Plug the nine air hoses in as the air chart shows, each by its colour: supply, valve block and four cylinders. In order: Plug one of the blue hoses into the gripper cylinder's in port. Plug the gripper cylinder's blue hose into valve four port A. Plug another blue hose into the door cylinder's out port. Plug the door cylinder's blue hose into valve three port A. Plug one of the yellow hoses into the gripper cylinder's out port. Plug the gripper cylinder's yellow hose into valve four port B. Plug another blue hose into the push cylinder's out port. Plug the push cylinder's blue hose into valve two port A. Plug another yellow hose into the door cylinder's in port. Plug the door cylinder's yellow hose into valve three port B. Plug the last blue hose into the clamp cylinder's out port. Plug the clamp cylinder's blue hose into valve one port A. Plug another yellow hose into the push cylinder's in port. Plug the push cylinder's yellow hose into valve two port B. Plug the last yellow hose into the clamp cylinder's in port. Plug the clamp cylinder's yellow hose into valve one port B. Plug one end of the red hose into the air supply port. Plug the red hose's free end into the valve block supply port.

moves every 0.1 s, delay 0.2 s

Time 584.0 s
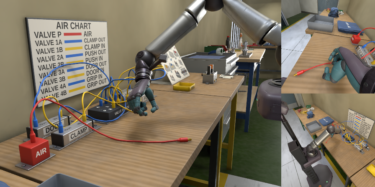C514 R509570454538588471440500420014t517526606i517568607m506543574r490540566l478539559e572469501

R508505503500473499500
R508505503500473499500
R508505503500473500500
R508505502500473500500
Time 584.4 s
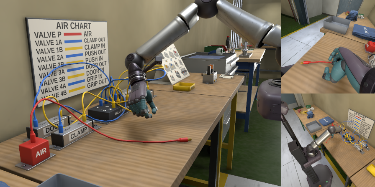C514 R512572455546588485469500405014t517526606i517568607m506543574r490540566l478539559e566476499

R509505502500473500500
R509505502500473500500
R509505503500473500500
R509505503500473500500
